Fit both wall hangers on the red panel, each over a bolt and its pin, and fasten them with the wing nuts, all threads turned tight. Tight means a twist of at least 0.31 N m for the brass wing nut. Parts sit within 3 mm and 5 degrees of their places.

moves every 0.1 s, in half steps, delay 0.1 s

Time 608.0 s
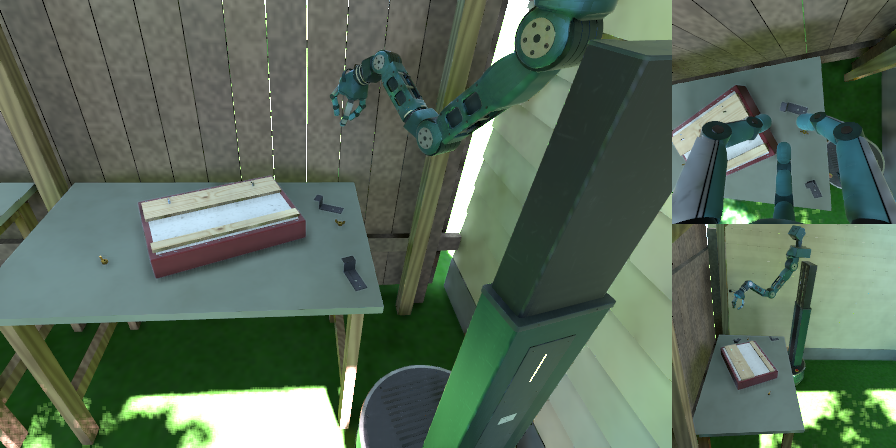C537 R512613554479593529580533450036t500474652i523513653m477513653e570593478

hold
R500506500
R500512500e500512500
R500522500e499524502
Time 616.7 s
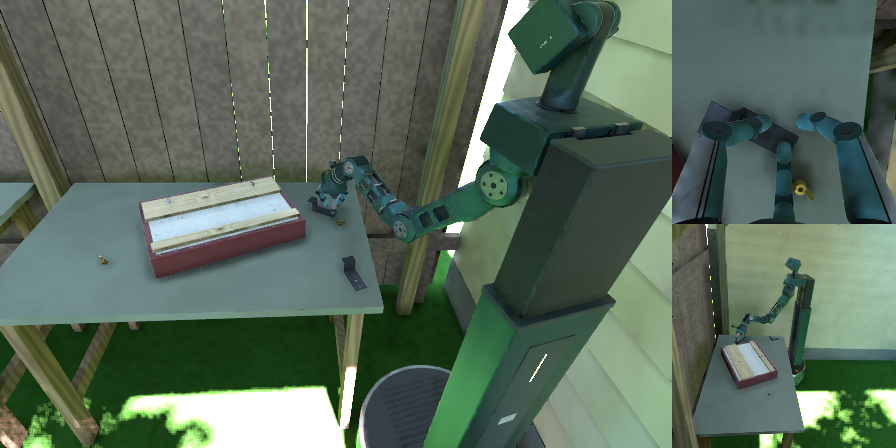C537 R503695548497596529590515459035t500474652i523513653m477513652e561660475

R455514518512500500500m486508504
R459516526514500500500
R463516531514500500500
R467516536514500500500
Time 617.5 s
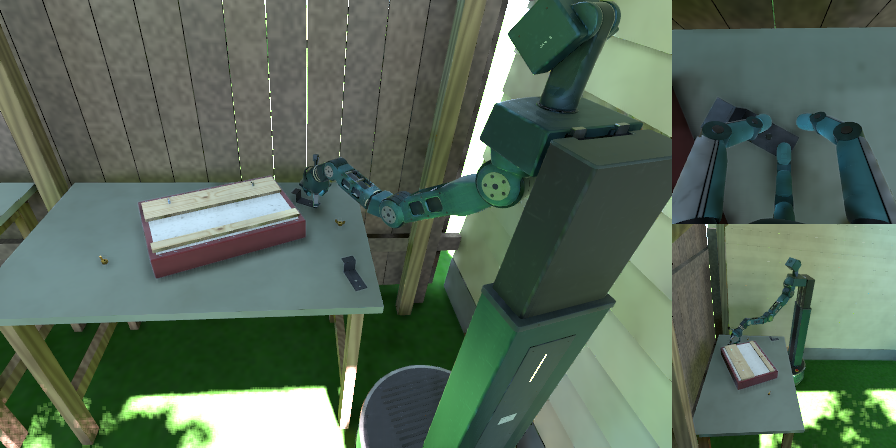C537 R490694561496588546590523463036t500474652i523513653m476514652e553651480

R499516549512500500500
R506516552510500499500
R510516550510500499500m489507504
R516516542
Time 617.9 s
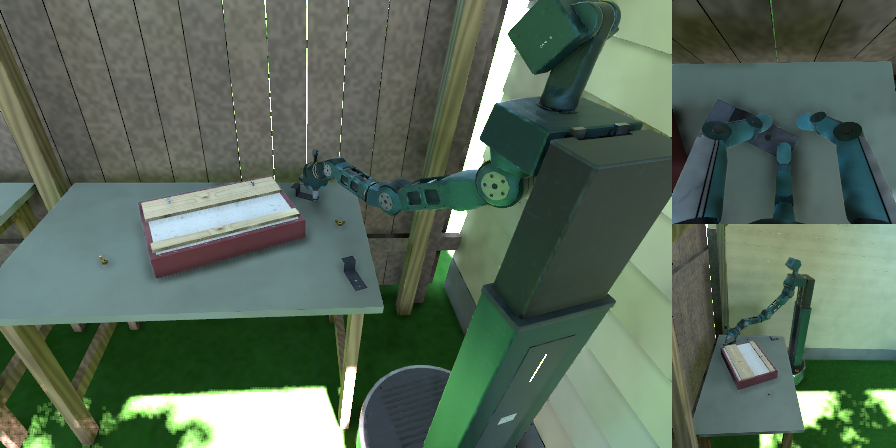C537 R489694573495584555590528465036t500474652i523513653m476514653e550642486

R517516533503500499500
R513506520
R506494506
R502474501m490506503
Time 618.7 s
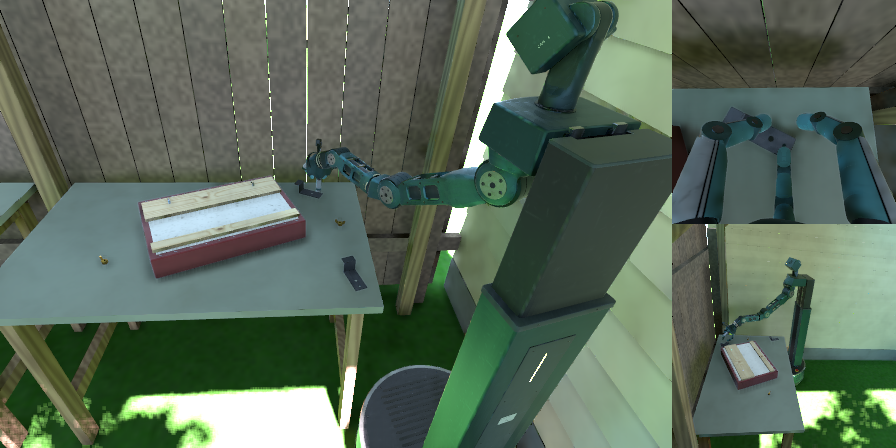C537 R492685578495583556590528466042t500474652i523513653m468518656e552641488

hold
R499498502
hold
hold
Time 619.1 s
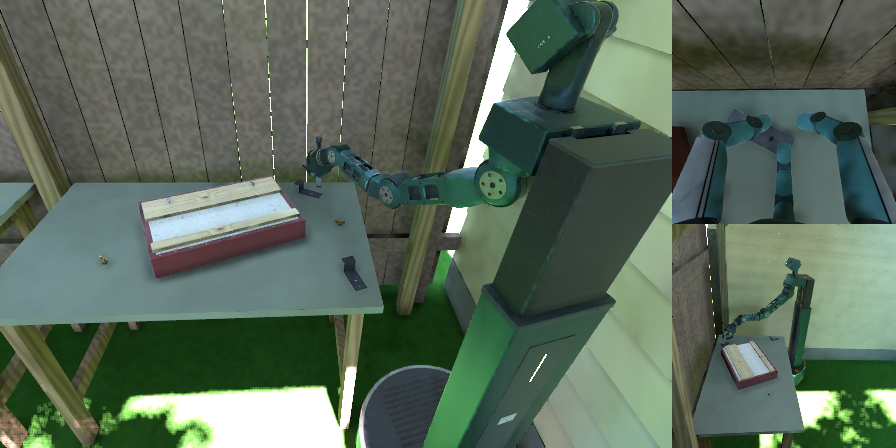C537 R492683578495583556590528466036t500474652i523513653m477513653e552641488

hold
hold
R499518497
R500538493
R500544493
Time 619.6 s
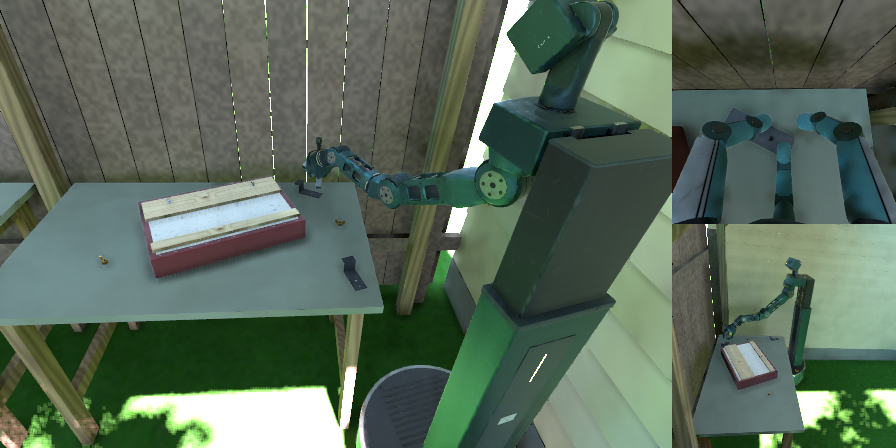C537 R492686578496583556590528466036t500474652i523513653m477513653e552641488

R499538497
R500528500
R500520500
R500516500
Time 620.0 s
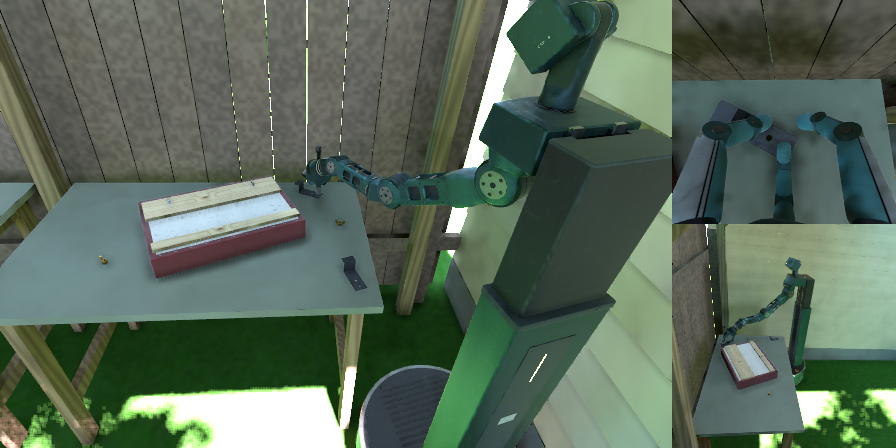C537 R492693577496583556590528466036t500474652i523513653m477513653e551641488

R502514497
R513512487497500501500m499501500
R527510477494500498500m497502501
R537508469491500499500m495503501
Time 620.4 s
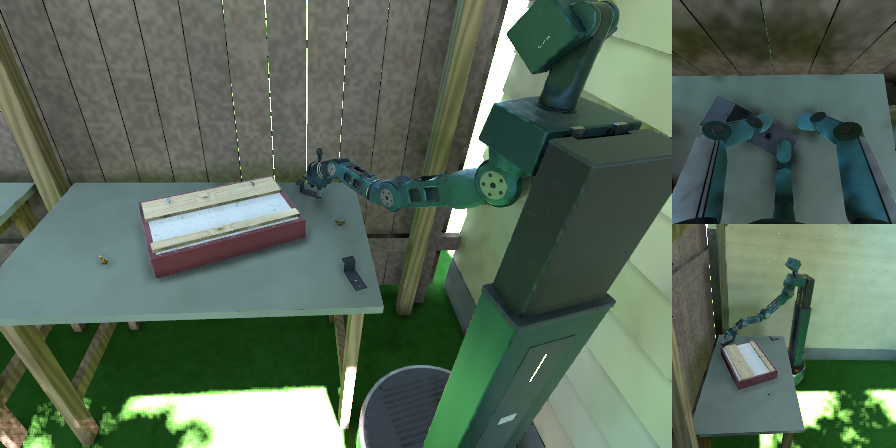C537 R494695575495584554590527465032t500474652i523513653m481511651e554646486

R540506464491500499500
R541506463493500500500m493504502
R540508464494500498500m493504503
R540508464492500497500m493504503
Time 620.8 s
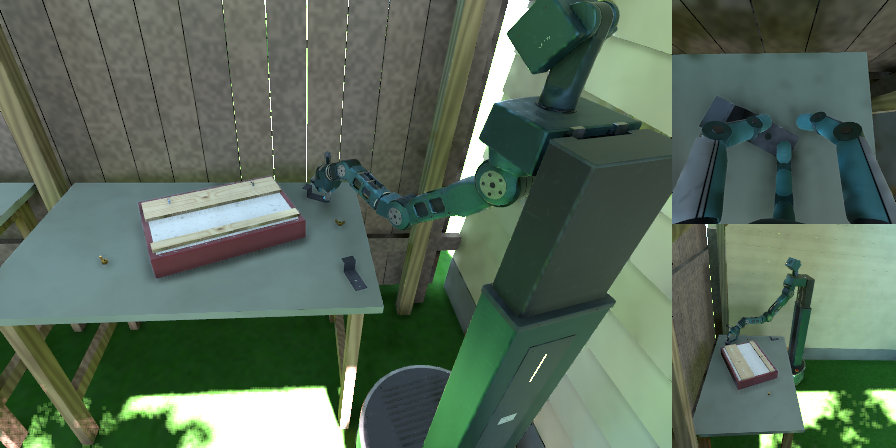C537 R502695567495586550590526464033t500474652i523513653m480511651e561656480

R540508464489500498500m492505503
R540508464491502499500
R540510464492502497500m491505503
R540510464492500497500
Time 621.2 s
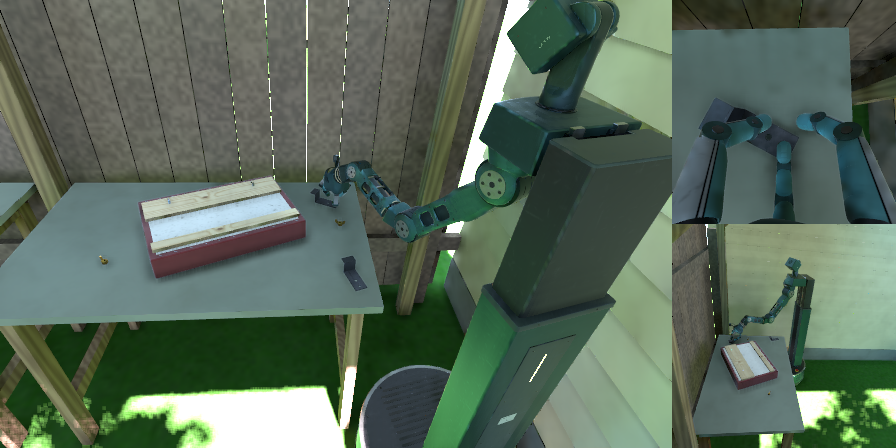C537 R510695560496589546590523463034t500474652i523513653m479512651e566663475

R539510466491500499500m491505504
R534510470491500499500m490506504
R528508475
R515500481495500497500
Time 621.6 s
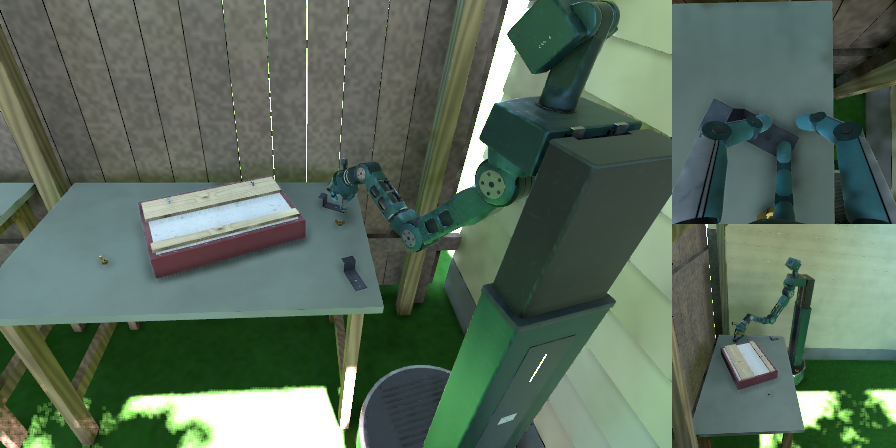C537 R517695554496591542590522462034t500474652i523513653m479512652e570667471

R503490485497500498500m489506504
R491478477
R487470465
R487472465m503498499
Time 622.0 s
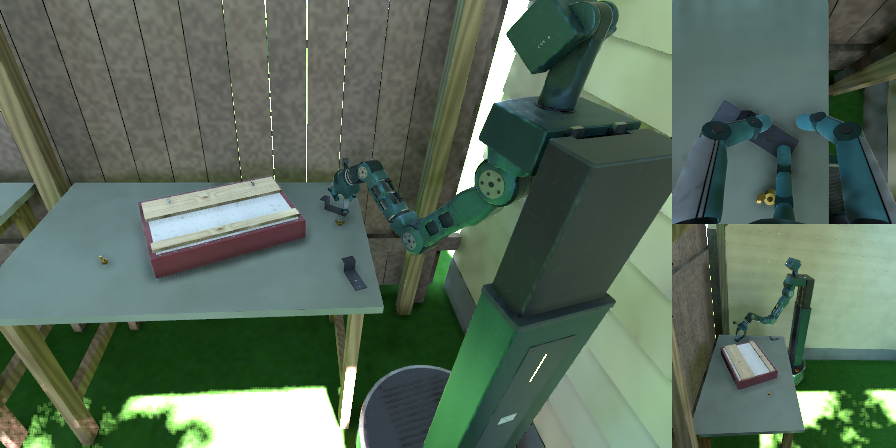C537 R516691549496591540590520462042t500474652i523513653m469518656e570668470

R490482472m507496497
R494492484m508496497
R497496493
R498500499
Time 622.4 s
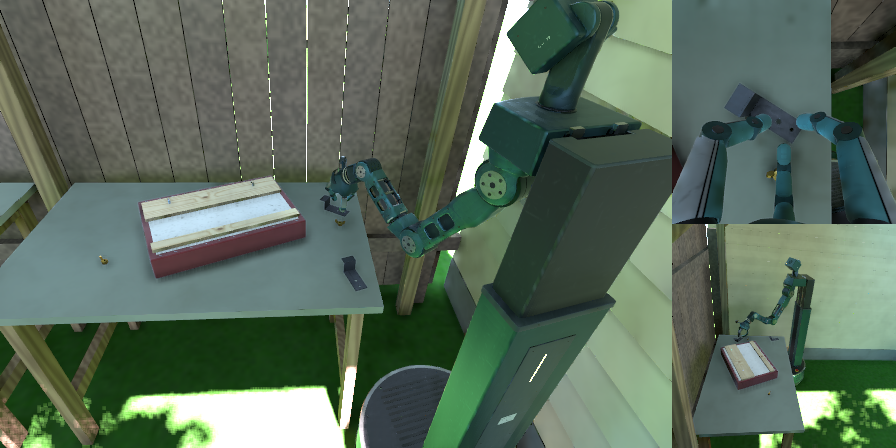C537 R514688545497591541590520462037t500474652i523513653m476514653e569668468

hold
hold
hold
hold
R498504496498486499500
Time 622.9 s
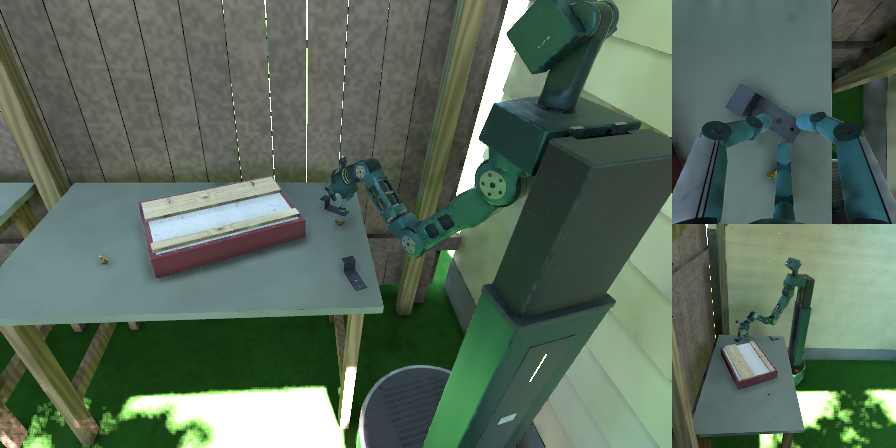C537 R514688545497591540590520462036t500474652i523513653m477514653e569668468

R494508494495470497500
R491516492492454497500
R489518491492444497500
R489520491494446498500
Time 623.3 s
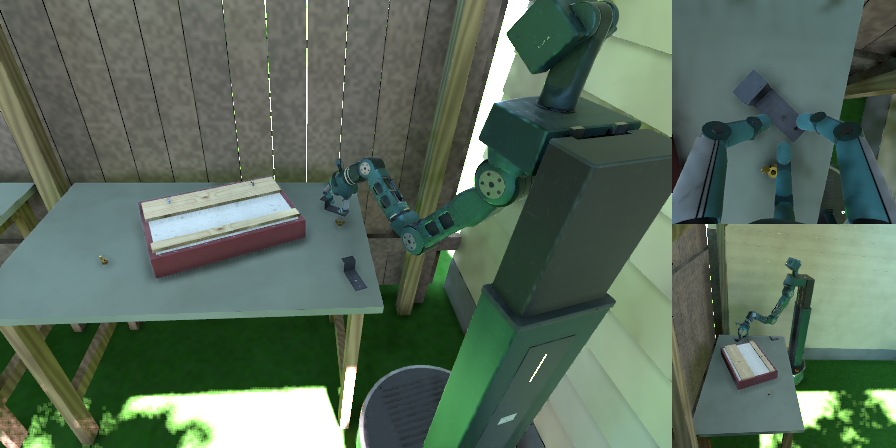C537 R512691543489593535597517484036t500474652i523513653m477514653e570668470

R491520492497454498500
R493522493498464499500
R495518497498474499500
R501510506
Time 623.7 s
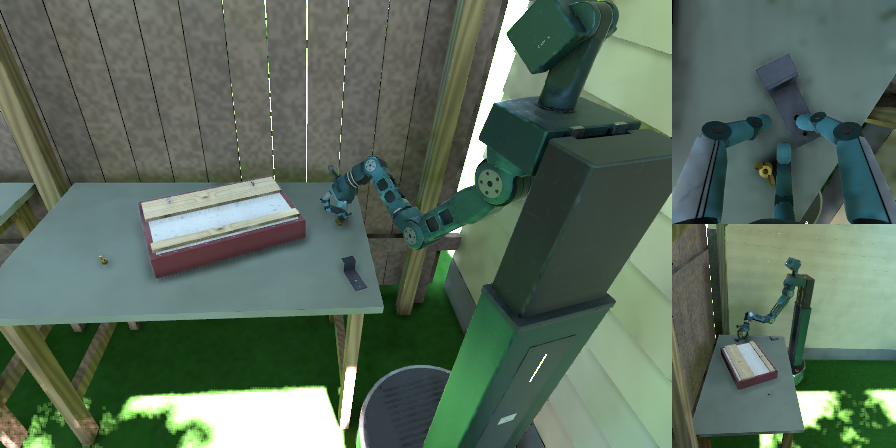C537 R510696541480594528597516517036t500474652i523513653m477513652e571666475

R508504513500496500500
R512504515500502500500
R515504517500506500500
R520502525500510500500
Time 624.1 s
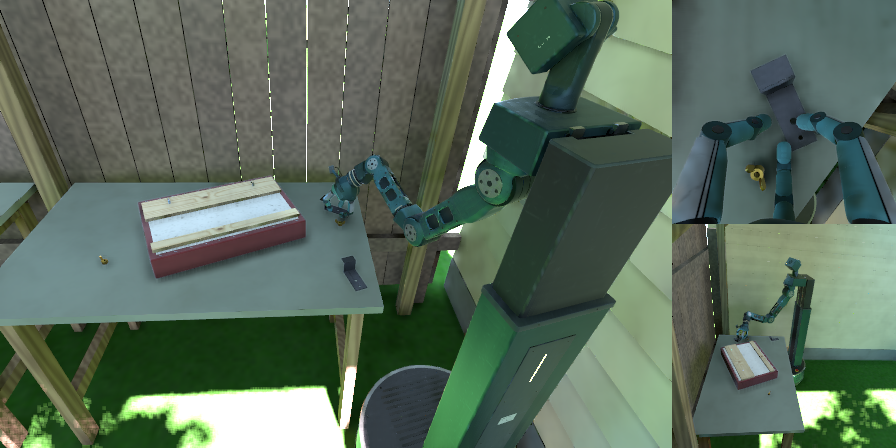C537 R512696544480594528597516517034t500474652i523513653m479512652e572665476

R523502534499512502500
R523502541501512503500
R519502544501514503500m497502502
R514502545501514503500
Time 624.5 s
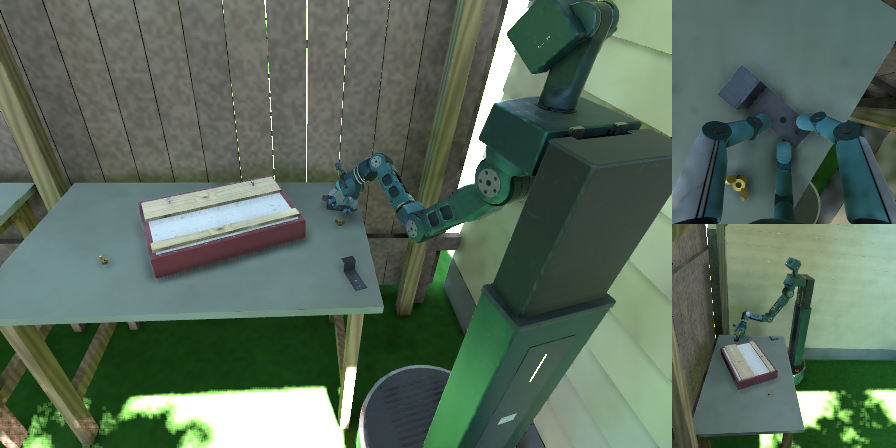C537 R517696551481594529598517509034t500474652i523513653m479512652e573664479

R510502547502514501500
R504502548502514501500m497502502
R497504548499514502500
R492504548499514502500m497502501
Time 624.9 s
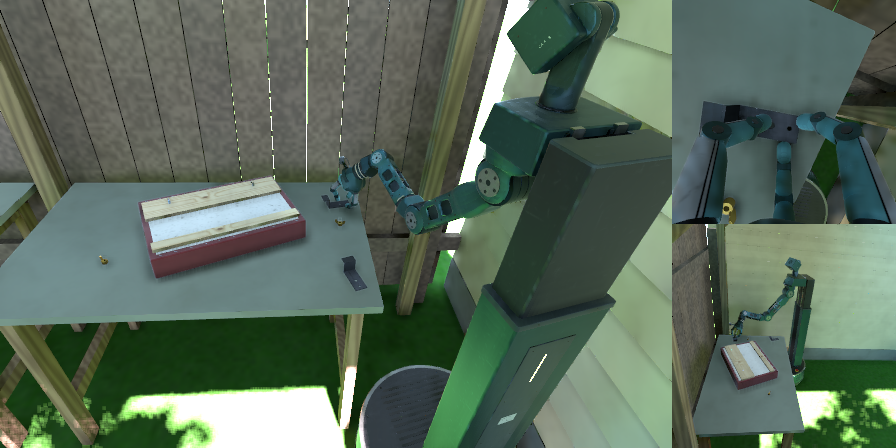C537 R518696562483594531598519498035t500474652i523513653m478513652e573658485

R486504546502514501500
R479504543503516502500m496502501
R474504540501516503500
R469504537501514503500
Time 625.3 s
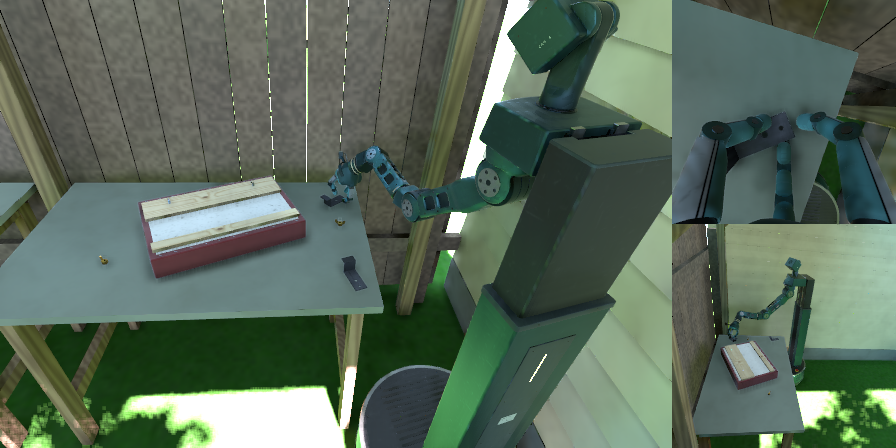C537 R515696571485593533597520487036t500474652i523513653m477513652e569651491

R464504533501514503500
R458504527502514504500
R454504522502514504500
R458504516502514501500
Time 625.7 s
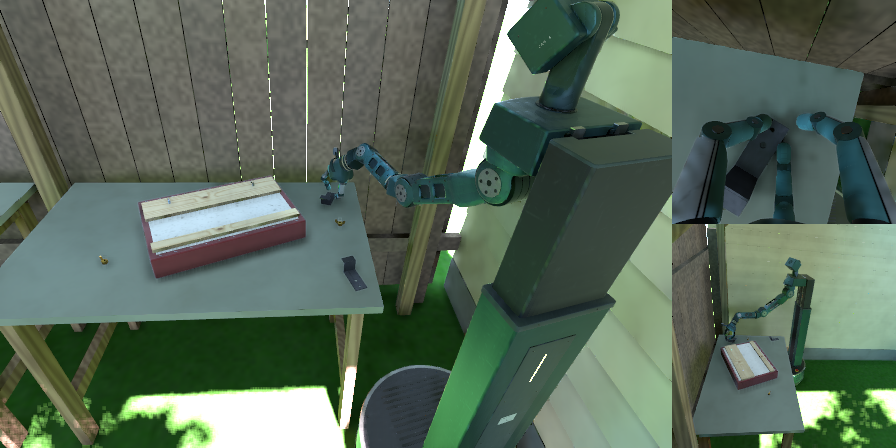C537 R508696577486593534595522479036t500474652i523513653m477513652e564644495

R466502509502512501500m497502502
R482492502
R497478498t500497500i503502500m495503502
R501458484498500499500t500491500i508504500m492505500
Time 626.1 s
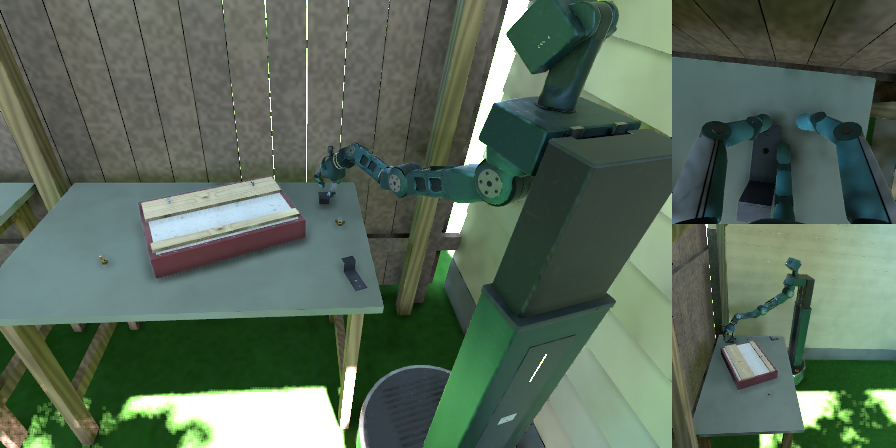C537 R503695578489593535594522472038t500474652i523513653m475515654e559637497

R498442467496500499500t500489500i509505500m493504499
R494446436495500497500
R496458408493498493500m498501499
R497470400491498492500
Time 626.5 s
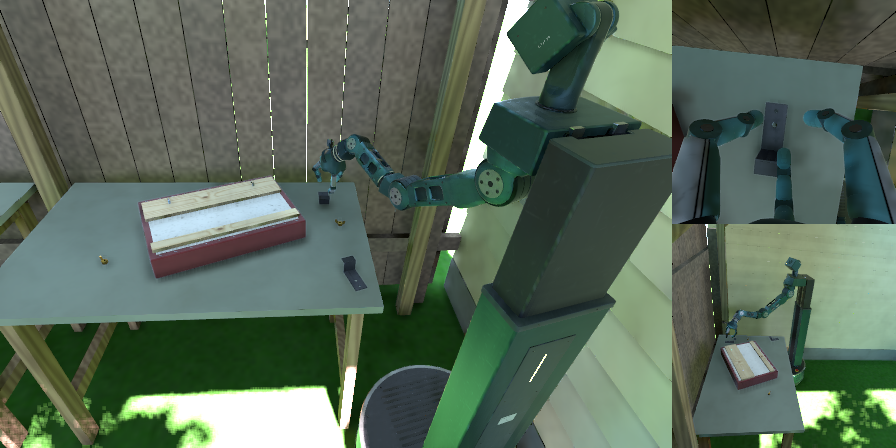C537 R502684568490594533594520472056t500463652i531518653m468519653e560644492

R497476410490500493500
R497486431493500496500
R498492456495500497500
R498496477
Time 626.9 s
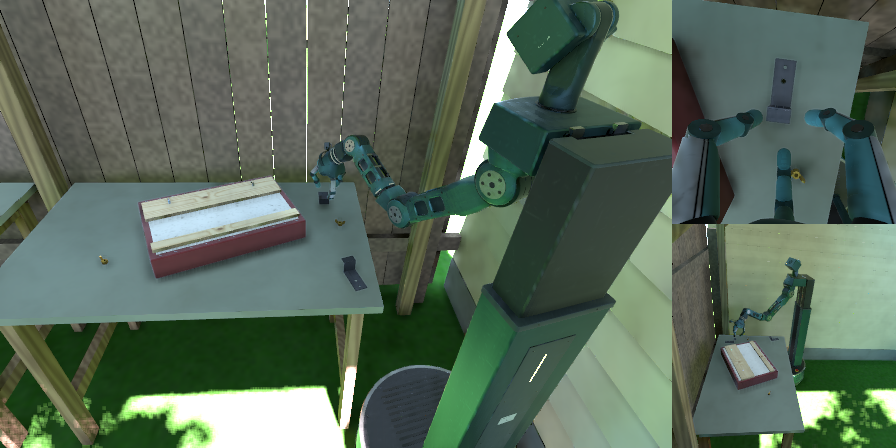C537 R502680551493596528595515472058t500463652i532518653m468519652e559653482

hold
R499500497
hold
R500500500
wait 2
R493514514500508500500
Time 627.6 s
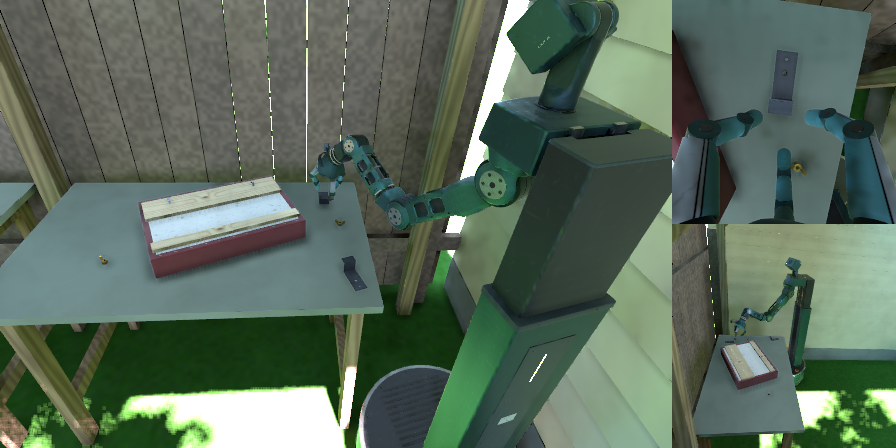C537 R502679549494596527595514472058t500463652i532518653m468519652e559654481

R486530529500518500500
R484546532500518500500
R487550530500514500500
R496544521
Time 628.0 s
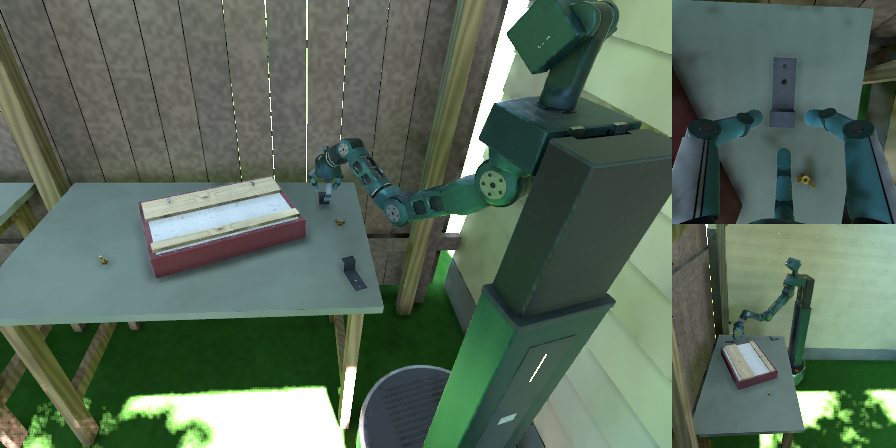C537 R500685554496596527592514463058t500463652i532518653m468519652e557652482

R498530513
R500524507
R499520504
R501514503
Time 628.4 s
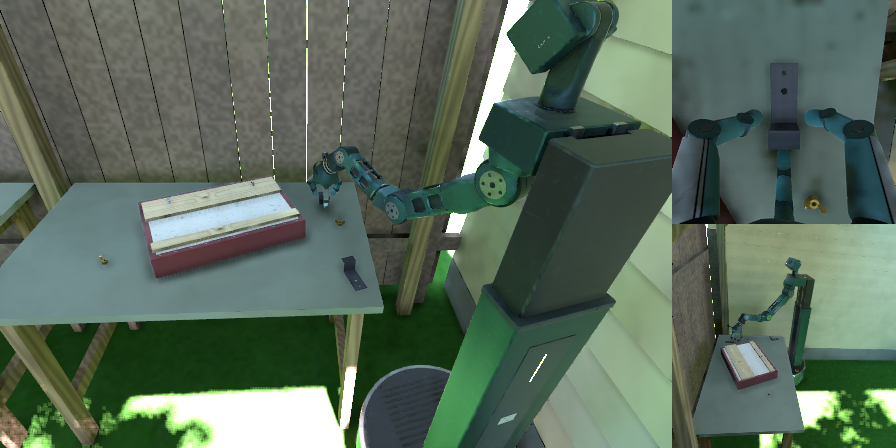C537 R499693557498596527591514460058t500463652i532518653m468519652e557651483

hold
R499502502
hold
hold
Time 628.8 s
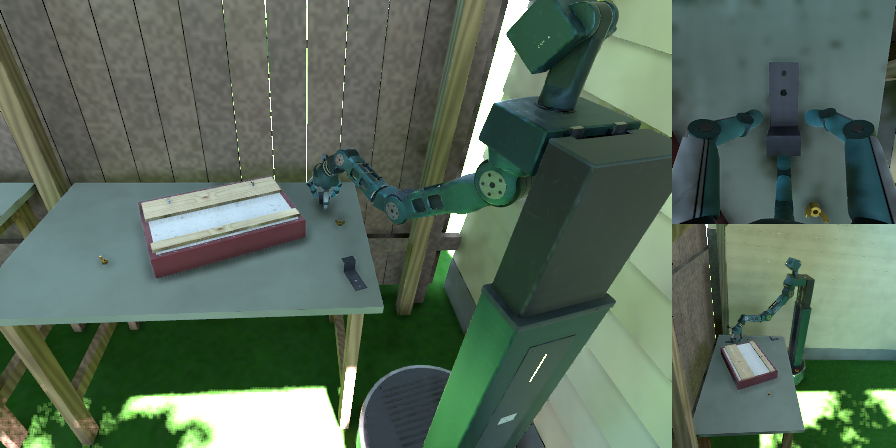C537 R499695558497596527591514460058t500463652i532518653m468519652e557651484

hold
hold
R502504501t500505500i495497500m504497500
R501508503500502500500
R501508503i495497500
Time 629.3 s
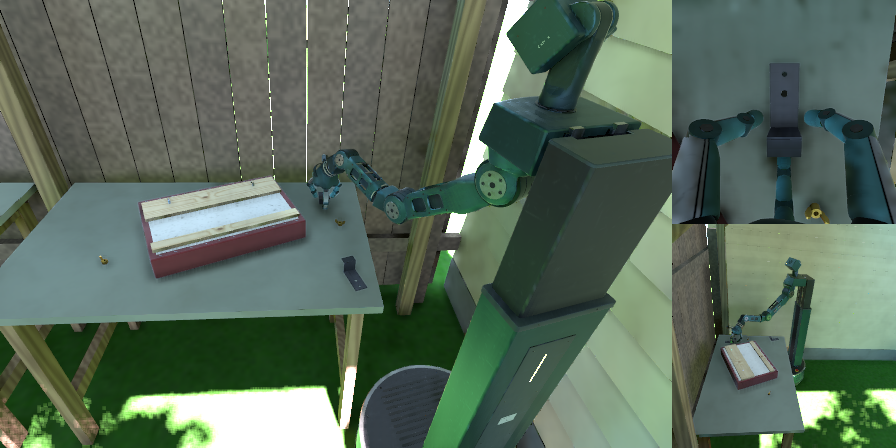C537 R499695558497596527590514460051t500466652i529517653m470517652e557651484

Rt500505500i495497500m504497500
Rt500505500i495497500m504498500
Ri495497500m504498500
Rt500505500i495497500m504498500
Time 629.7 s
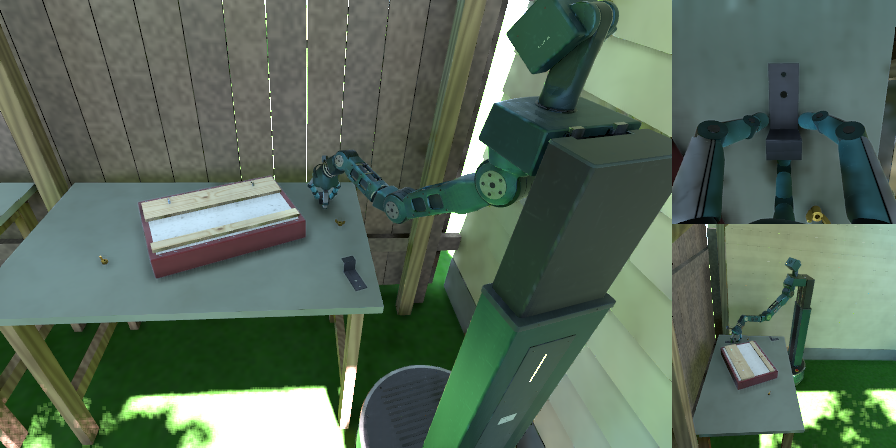C537 R499696558498596527590514459041t500471652i524514653m474515652e557650484

Rt500505500i495497500m504498500
Ri495497500m504498500
Rt500505500i495497499m504498500
Rt500504500i495497499m504498500
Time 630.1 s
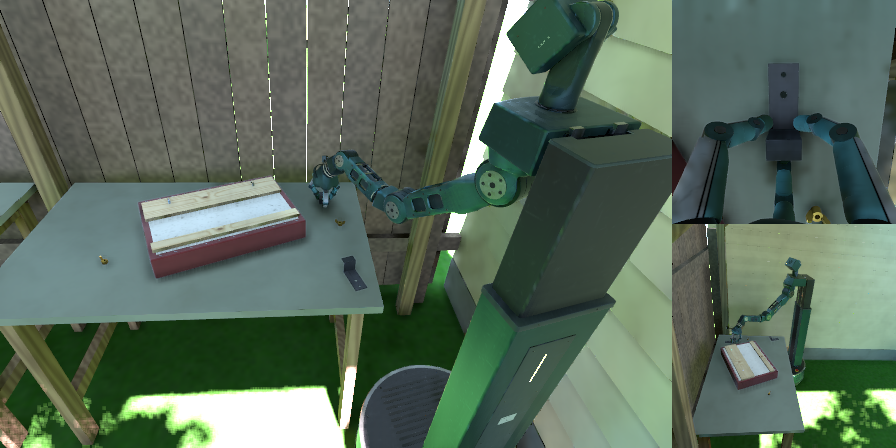C537 R499696558498596527590514459030t500476652i519511653m478512652e557650484

Rt500505500i495497500m504498500
Rt500505500m504498500
Rt500505500i496498500m504498500
Rt500505500i495497500m504498500
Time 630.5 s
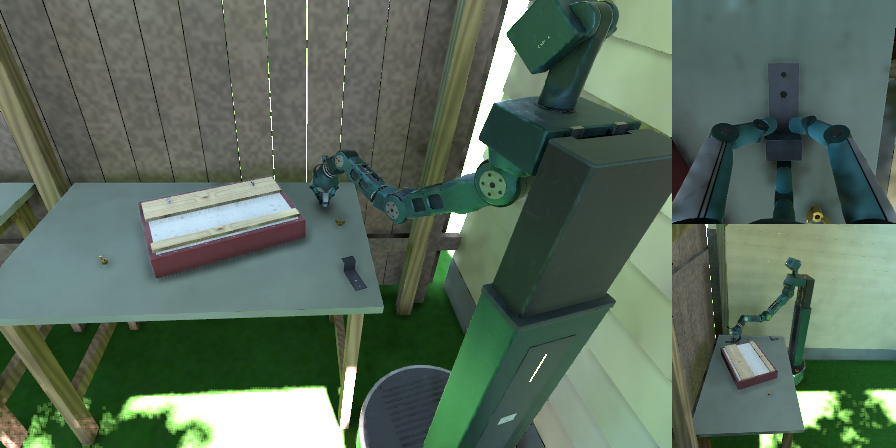C537 R499696558498596527590514459019t500482652i514508653m483510652e557651484

Rt500505500i495497500m504497500
Rt500505500i495497500m504497500
Rt500505500i495497500m504497500
Rt500505500i495497500m505497500
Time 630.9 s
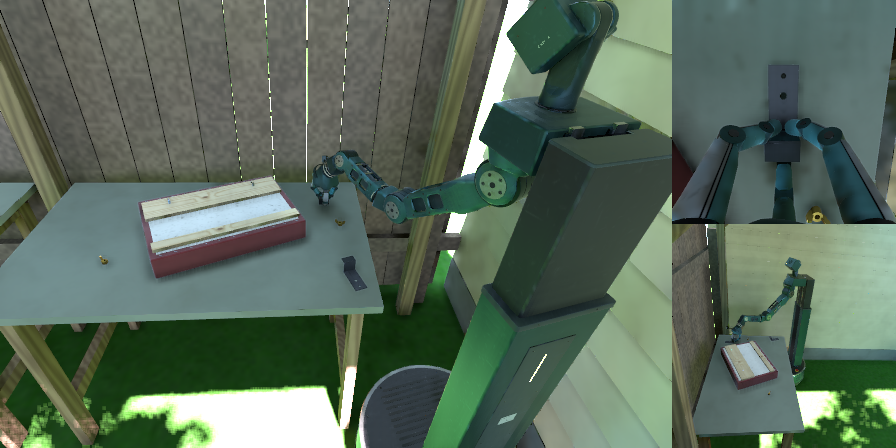C537 R499696558498596527590514459006t500489652i508505653m488507653e557651484

Rt500505500m501500500
Rt500505500
Rt500505497i491495495m508495496
Rt500512492i482490487m519489488
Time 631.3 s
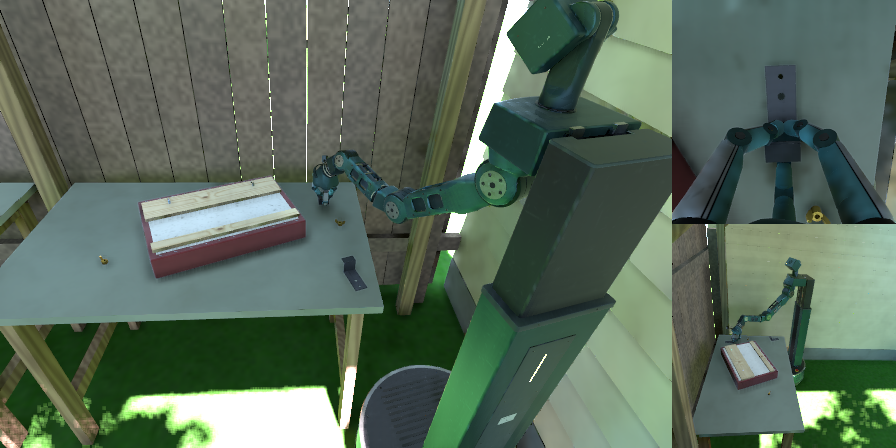C537 R499696558498596527590514459003t500492653i507504654m488507653e557650484

Rt500518487i473485478m527484480
Rt500520487i473484477m527485480
hold
hold
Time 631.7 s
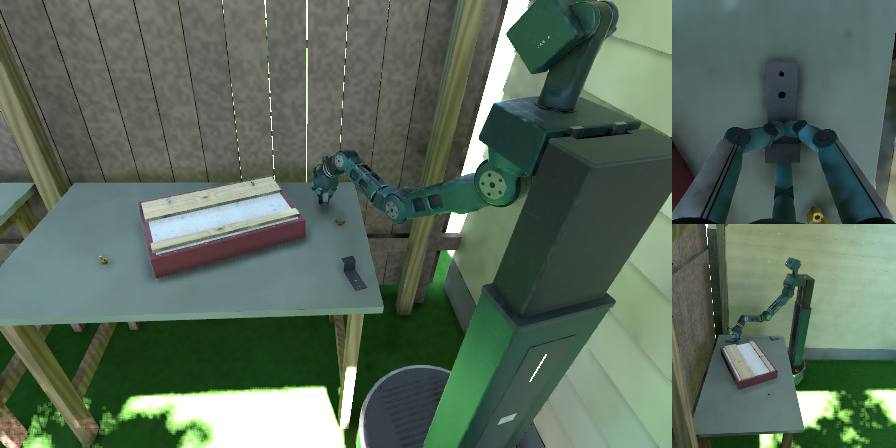C537 R499696558498596527590514459000t500493651i505503653m491505652e557650484

hold
hold
R500498500
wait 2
R500496500
R500490500e500492500
R500476500e500478500
R500462500e500464500
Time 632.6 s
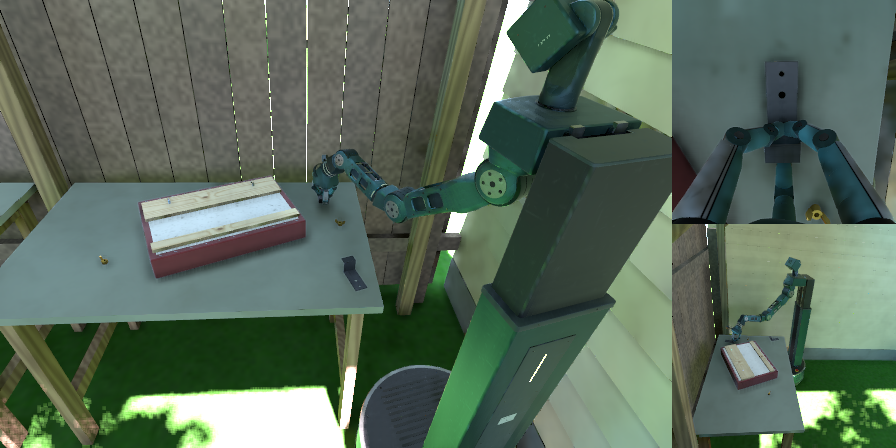C537 R499693558498596527590514459000t500493651i505503653m491505652e557648484

R500450500e500456500
R501444498e500454500
R501448498e500454500
R500454500e500454500
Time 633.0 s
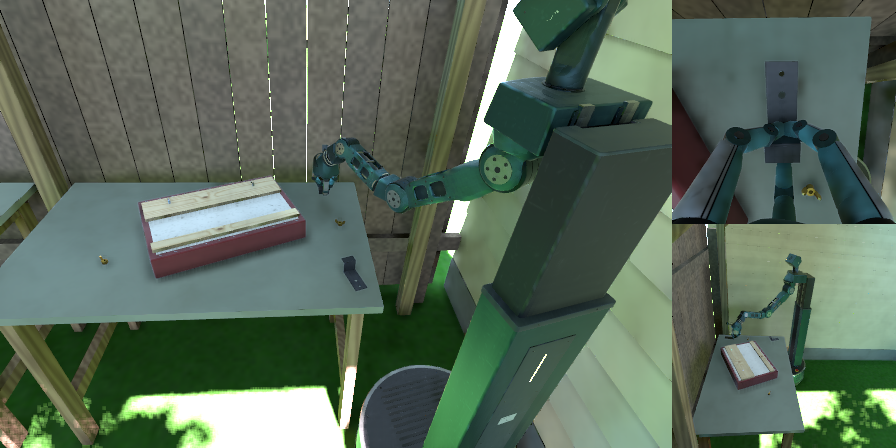C537 R499684558497596527590514459000t500493651i505503653m491505652e556641484

R500458500e500456500
R500456500e500456500
R501456498e500456500
R500452500e500456500
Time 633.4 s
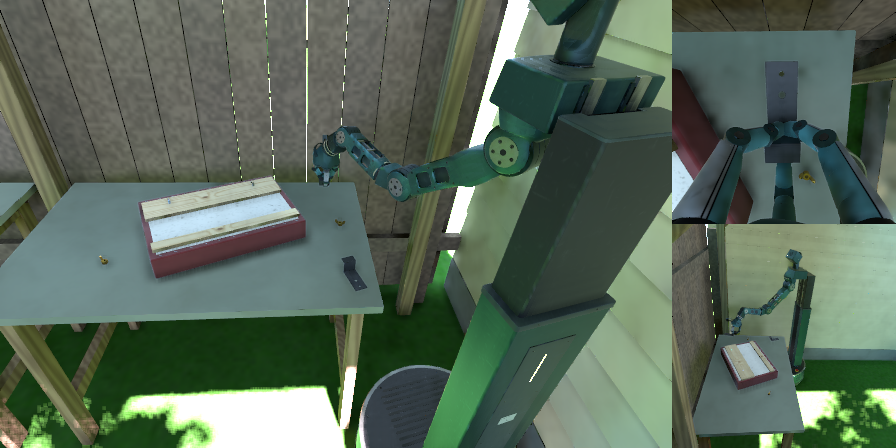C537 R499674558498596527590514459000t500493651i505503653m491505652e556632484

R500458500e500458500
R500462500e500460500
R500472500e501462498
R500486500e501476498
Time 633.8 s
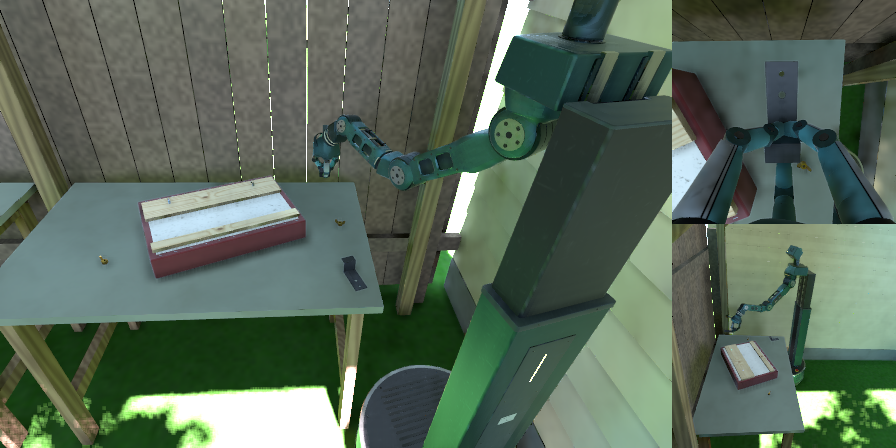C537 R499665558497596527590514459000t500493651i505503653m491505652e556621484

hold
hold
hold
R500496500
